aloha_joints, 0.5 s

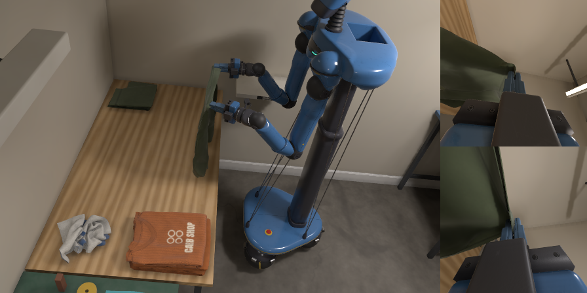R joints -20 -4 144 -24 -56 -75, 534 -134 486, 100 0 -5, 5 0 100, 7. L joints 21 0 140 52 -66 61, 535 215 486, 90 -43 -5, 5 0 100, 3. Torso joints 776. Base. Camera 553 1621 1479, -4 -75 -66, -99 -3 10
[0.359, 0.000, 2.441, 0.910, -1.145, 1.057, 0.03, -0.342, -0.065, 2.516, -0.419, -0.973, -1.311, 0.07, 0.776, 0.000, 0.000, 0.000]

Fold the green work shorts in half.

[0.464, -0.075, 2.435, 1.065, -1.115, 0.905, 0.05, -0.459, -0.148, 2.504, -0.616, -0.878, -1.148, 0.05, 0.776, 0.000, 0.000, 0.000]
